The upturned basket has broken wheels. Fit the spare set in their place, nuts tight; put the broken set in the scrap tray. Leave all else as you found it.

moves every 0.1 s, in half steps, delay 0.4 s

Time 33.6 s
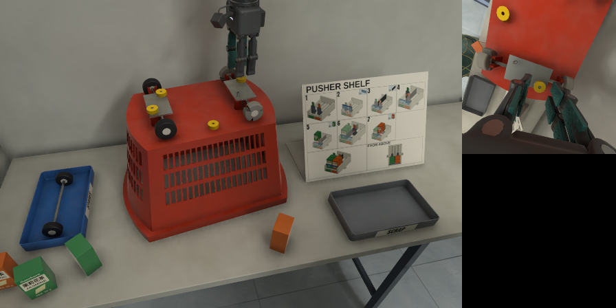C543 R512596436500600499465500594038e596506357

hold
hold
R501518499
R503536500
R501538501
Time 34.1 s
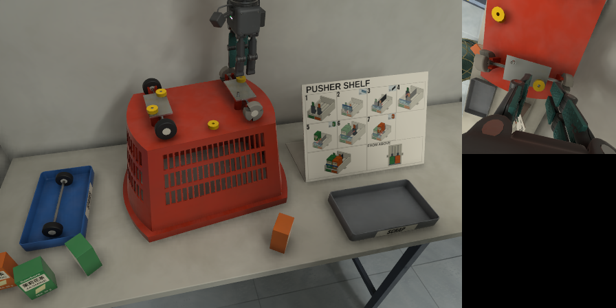C543 R512596436500600500467500594038e596506357

R500526500500500500472
R501512499
hold
hold
R500500500500492500500
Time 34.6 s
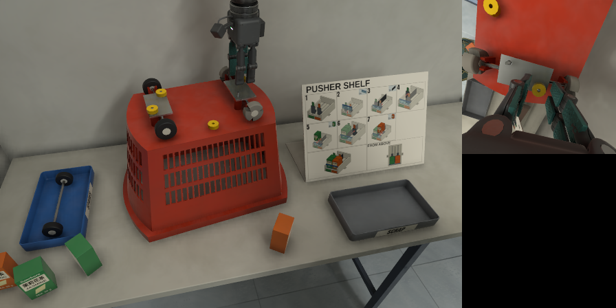C543 R512603436500600500467500594038e595508358

R500500500500450500500
R500500500500406500500
R501498499500386500500
R501498499500384500500e541500547
R501498499500384500500
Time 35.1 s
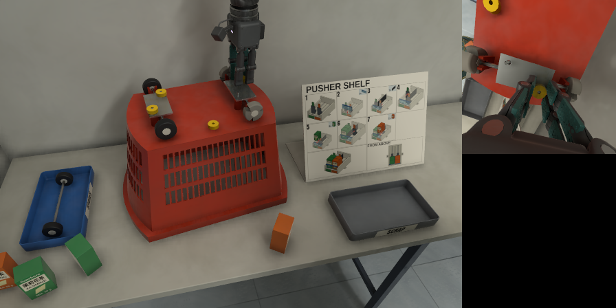C543 R512604436500600500460500592022e595508358

R501498499499384501500
R501498499499382499500
R501498499499382499500
R501498499499386499500e535520547
R503498500500388500500
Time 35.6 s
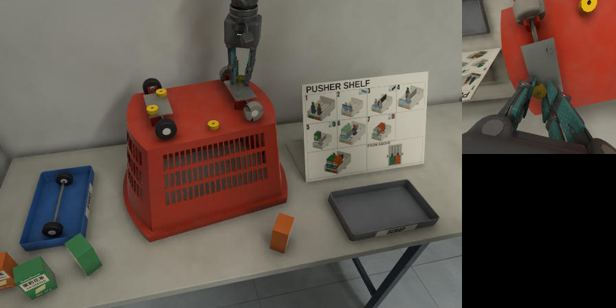C543 R512604436500600501400500508022e604508369

R503498500500390500500
R503498500500388500500
R503498500500388500500
R503498500501390499500e523526536
R503498500501390499500
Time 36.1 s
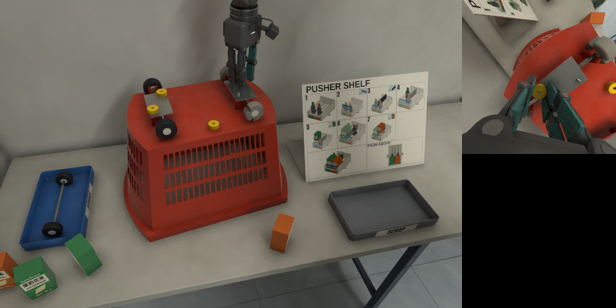C543 R512604436500600500448500415022e612512380

R500500500500392500500
R500500500500394500500
R500500500500394500500
R500500500500394500500e516528526
R500500500501394499500
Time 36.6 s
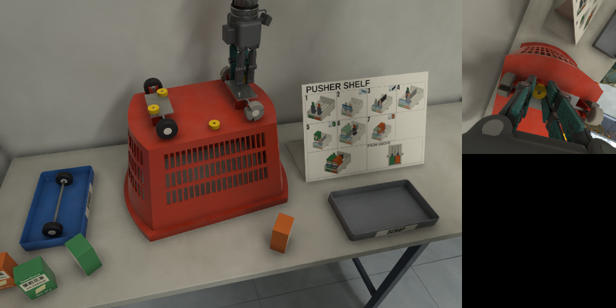C543 R512604436500600500549500413022e619519390

R500500500500404500512
R500500500500444500500
R499500499500482500500
hold
R499500499500510500500
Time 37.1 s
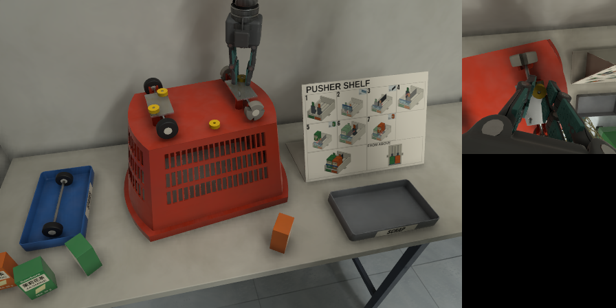C543 R512604436500600500600500495022e623525397

R500500500500550500500e497492494
R501498499500590500500
R500498497500604500500
R497498497500606500500
R499498499500606500500e485478478
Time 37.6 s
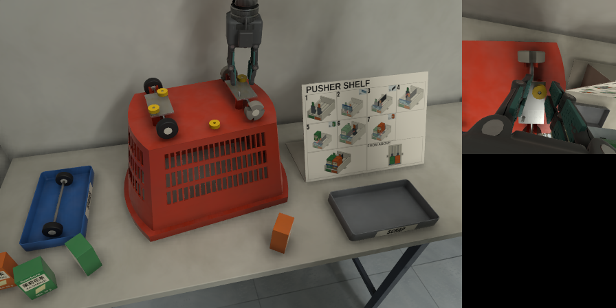C543 R512604436500600500600500503034e623527398

R500498500500606500500
R501500499500606500500
R501498499500610500500
R499498499500612500500e480480470
R499498499500610500500
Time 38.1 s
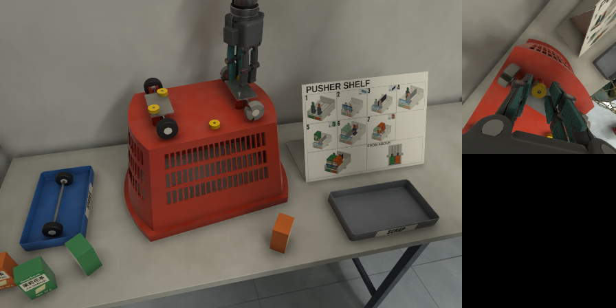C543 R512604436500600500557500418034e620520392

R500498500500610500500
R499498499500610500500
R500500497500612500500
R499500499500614500500e475484464
R500498500500616500500
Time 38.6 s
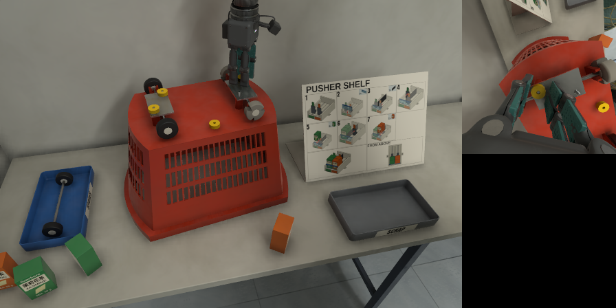C543 R512604436500600500457500410034e615514384

R500500500500616500500
R500500497500616500500
R500498497500616500500
R500498500500616500500e469498461
R500500500500616500500
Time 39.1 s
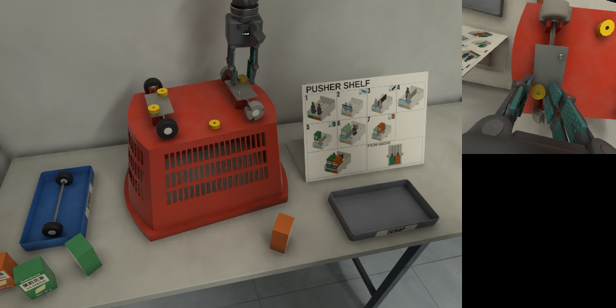C543 R512604436500600500400500497034e607509373

R499500499500602500500
R499498499501558501500
hold
hold
hold
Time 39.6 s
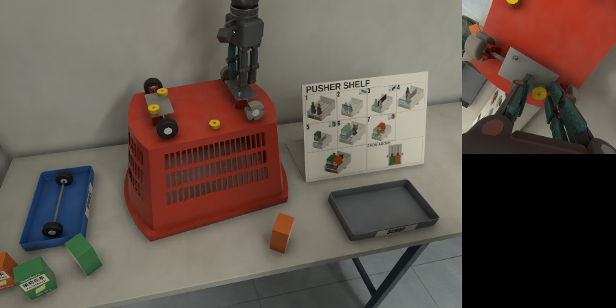C543 R512604436500600500453500588034e597508361

R501500501
R504500502500500500484
R506500503
hold
hold
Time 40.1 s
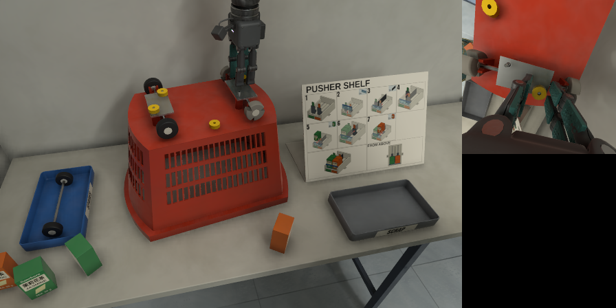C543 R512604436499600500467500594034e595508358

R500498500501492499500
R500498500501450499494
R500498500500406500500
R501498501500388500500e539500548
R501498501500384500500
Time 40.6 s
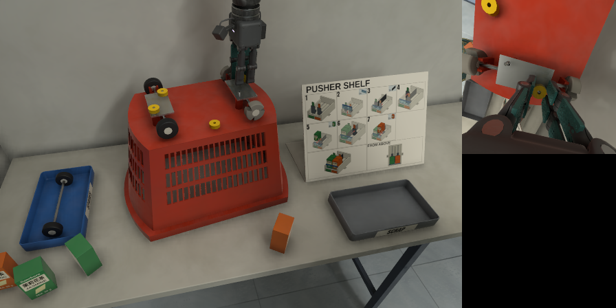C543 R512604437499600500466500594023e595508359

R503498500499382499500
R501498499499382499500
R501498499500384500500
R501498499500384500500e536516548
R503498500499386499500
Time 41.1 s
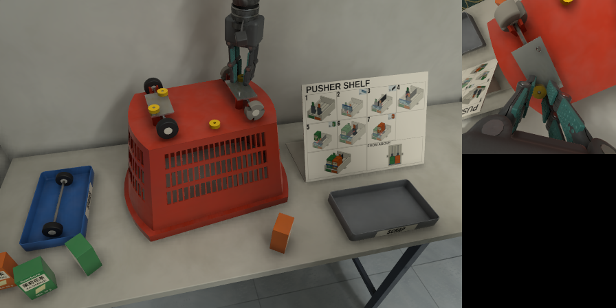C543 R512604437500600501404500530023e603508367

R503498500499388499500
R501498499500388500500
R501498499500388500500
R501498499500388500500e527524538
R503498500500390500500
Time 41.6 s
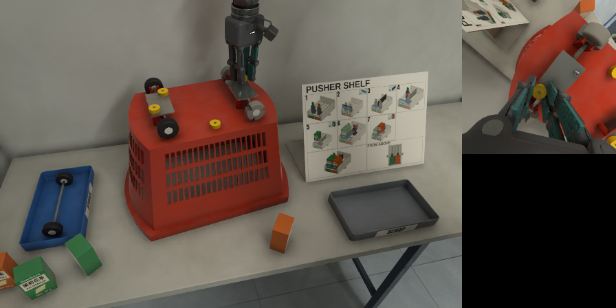C543 R512604437500600500431500428023e612511379

R503498500500392500500
R500498500500392500500
R500498500500394500500e517528530
R500498500500394500500
R500498500500394500500
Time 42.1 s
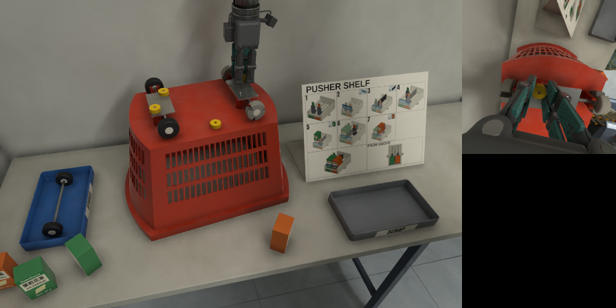C543 R513604437500600500530500404023e619517389

R500500497500394500500e513528523
R499500499500404500511
R499500499500444500500
R499500499500482500500
hold
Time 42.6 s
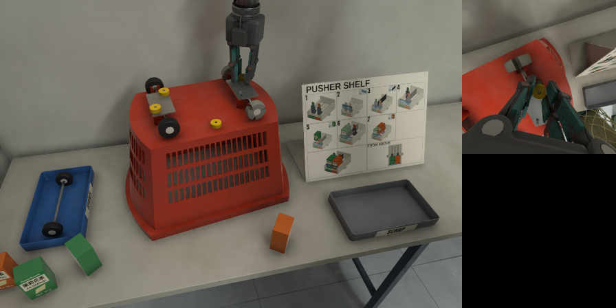C543 R513604437500600500597500476023e623524396

R500500497500510500500
R501500499500550500500
R499498499500588500500e492480483
R499496499500604500500
R500498497500606500500
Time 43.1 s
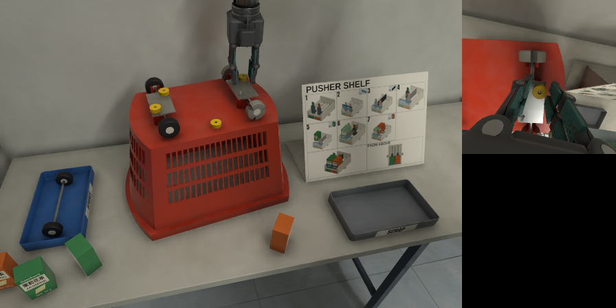C543 R513604437500600500600500510034e624527398

R499500499500606500500e487478477
R500498500500606500500
R500500500500608500500
R500498497500610500500
R500498497500610500500e481478471
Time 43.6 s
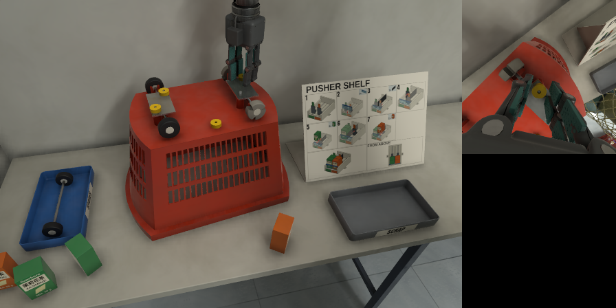C543 R513604437500600500573500431034e622522394

R500498500500610500500
R500498500500610500500
R499498499500612500500
R499500496500612500500e473482465
R499498499500614500500
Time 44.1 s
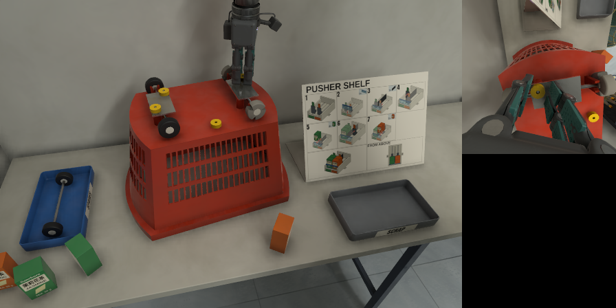C543 R513604437500600500477500403034e617516386

R500498500500616500500
R500500500500616500500
R500500497500616500500e469492461
R499498499500616500500
R500498500500616500500
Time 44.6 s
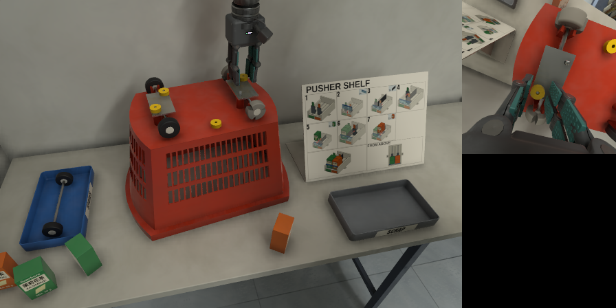C543 R513603437500600500403500475034e609510376

R500500500500616500500
R500500497500616500500
R499500499500618500500e465504459
R500500500500602500500
R500500500501556499500
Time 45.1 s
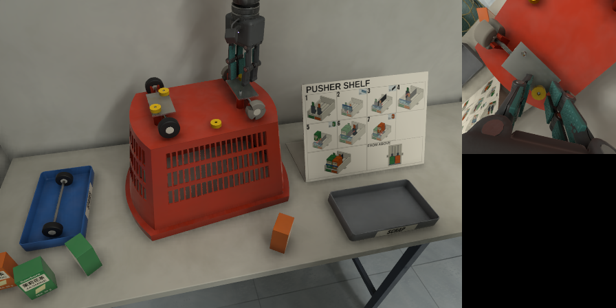C543 R513603437500600500435500576034e600508364

R501500499501516499500
hold
R500498500500500500500
hold
hold
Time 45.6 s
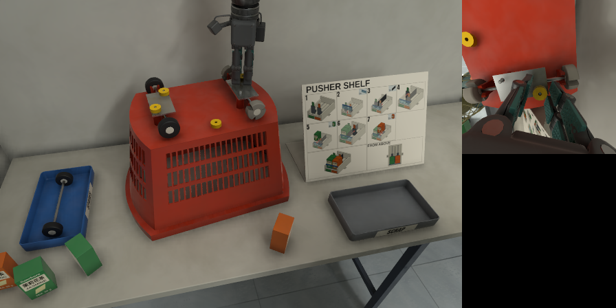C543 R512603437500600500511500599034e591509354

R504500502
R505500506500500500484
hold
hold
hold
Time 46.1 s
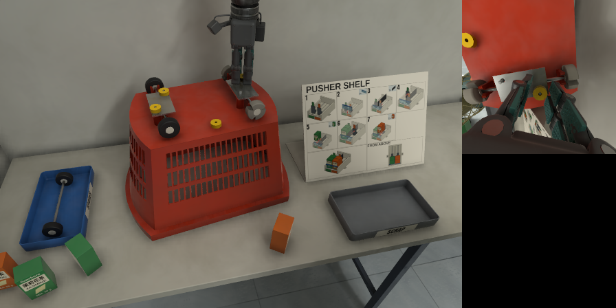C543 R512603437500600500511500599034e591509354

R501500499500492500500
R501500499500450500494
R501500499500406500500
R500500500500386500500
R500500500500382500500e542498548
